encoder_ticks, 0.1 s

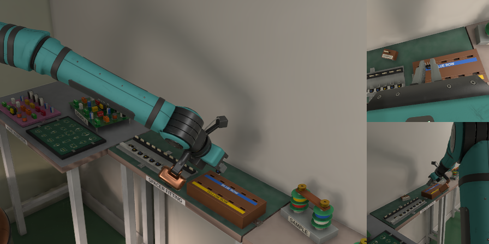R joints 6 27 89 44 48 100, 976 18 91, 42 48 -77, 75 -67 -1, 14. Base. Camera 959 -1019 764, -7 88 -46, 100 8 1
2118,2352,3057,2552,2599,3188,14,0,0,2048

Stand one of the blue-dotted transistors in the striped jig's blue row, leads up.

2162,2409,3002,2704,2621,3056,10,0,0,2048
